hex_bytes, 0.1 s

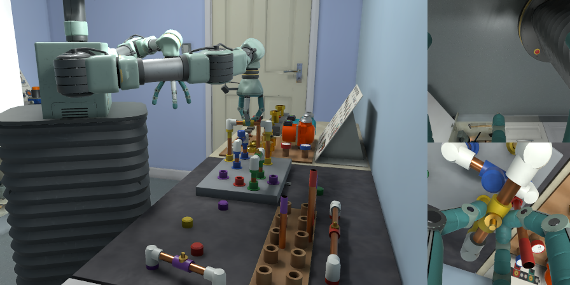R 125 261 1307, 0 100 -3, 32 3 95, 14, tips 0 -22 146, 7 9 141, -5 9 141. L -167 225 1518, 0 100 0, 21 0 -98, 142, tips 0 82 147, 71 -41 147, -71 -41 147. Base. Camera 441, 0 25 97, 100 0 0

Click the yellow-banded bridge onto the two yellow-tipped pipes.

802801840800800800EA080080D7F37F38007F380D7F37F3800800800800800800000800800800800800800800800800800800800
